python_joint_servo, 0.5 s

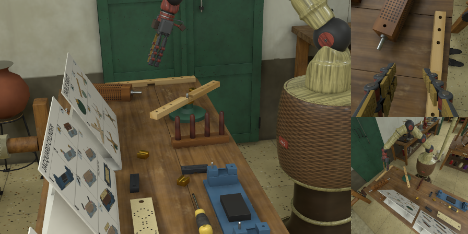R joints 53 41 -3 91 28 42 -73, 534 -534 916, 37 1 -93, 0 -100 -1, 48. Torso joints 153. Base. Camera 1078 1466 1536, -28 -88 -39, -95 32 -3
arm.servo_j([0.933, 0.720, -0.060, 1.589, 0.486, 0.726, -1.274])
arm.gripper.move(0.048)
torso.move(0.153)
base.move(0.000, 0.000, 0.000)

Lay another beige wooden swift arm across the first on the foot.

arm.servo_j([0.959, 0.866, -0.058, 1.425, 0.451, 0.681, -1.132])
